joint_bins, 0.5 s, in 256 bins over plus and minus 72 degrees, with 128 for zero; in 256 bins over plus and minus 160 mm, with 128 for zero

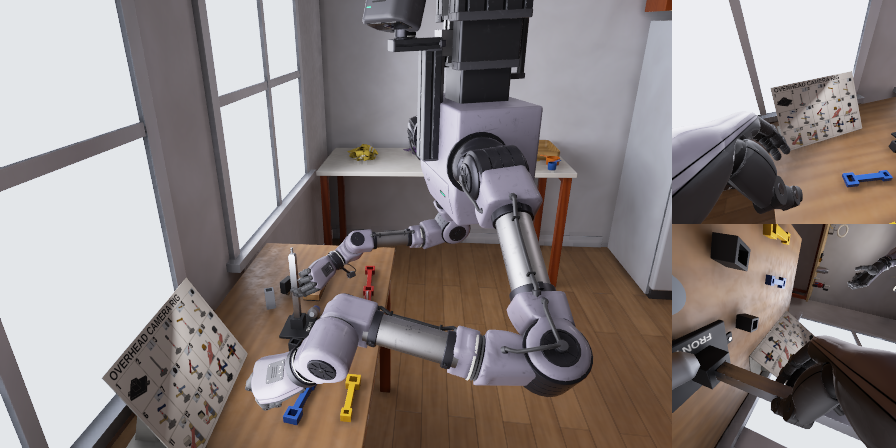R joints -22 12 114 52 -31 -120, 441 -260 150, 87 -22 -44, 24 97 -2, 14, tips 15 32 124, 22 61 125, 5 61 125, -12 43 56, -28 40 50. L joints -4 56 116 74 -58 18, 460 351 298, -8 -46 -88, -98 18 0, 45, tips 15 -17 125, 23 -77 125, 5 -77 125, -11 -40 66, -27 -38 60. Torso joints 654. Base. Camera 393 1040 897, -6 -92 -38, -100 8 -5

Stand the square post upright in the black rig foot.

129 128 125 132 129 123 1 128 128 128 128 128 128 128 128 128 128 128 128 128 128 128 128 128 128 128 128 128 119 128 128 128 128 128 128 128 128 128 128 128 128 128 128 128 128 128 128 128
